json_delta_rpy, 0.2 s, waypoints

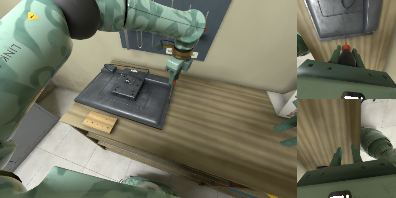R 355 -328 968, -1 1 -100, -100 0 1, 30. L 568 -25 924, 3 2 -100, 88 -48 2, 35. Base. Head 11 53. Camera 184 15 1262, 59 12 -80, 20 -98 0

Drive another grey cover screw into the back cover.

{"right": {"position": {"x": 0.0, "y": 0.1, "z": 0.4}, "rotation": {"roll": 0.3, "pitch": 0.0, "yaw": 0.2}}, "left": {"position": {"x": 0.0, "y": 0.0, "z": -2.0}, "rotation": {"roll": 0.0, "pitch": -0.5, "yaw": 18.5}, "grip": 0.00}, "base": {"forward": 0.3, "left": 0.4, "turn_left": 0.0}}
